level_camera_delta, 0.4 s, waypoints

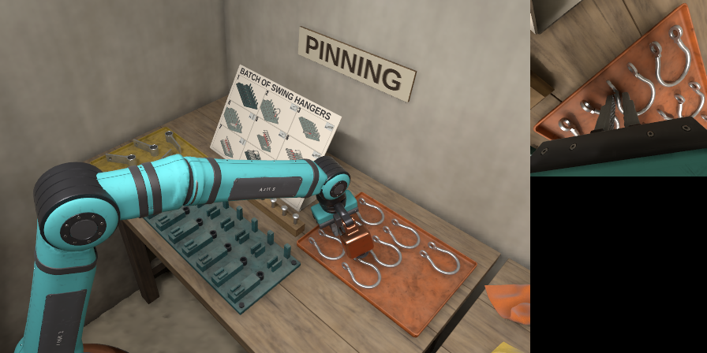R 205 879 779, 25 96 13, 90 -28 32, 14. Base. Camera 900, 0 66 75, 100 0 0

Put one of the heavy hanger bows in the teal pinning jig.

R500499500500501500486 B500500500
